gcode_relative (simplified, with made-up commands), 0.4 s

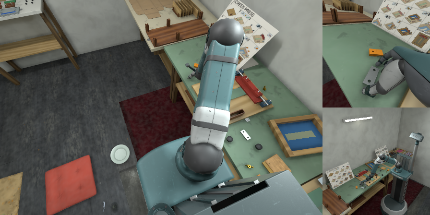R 588 -301 -3, 41 20 -89, 43 -90 0, 45, tips 15 6 125, 15 88 125, 7 44 74. Base. Camera 3 149 766, 47 -18 -87, -35 -94 0

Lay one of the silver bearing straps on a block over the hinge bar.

G91 G1 X4.6 Y2.8 Z1.0 A1.7 B1.8 C0.0 S44.6
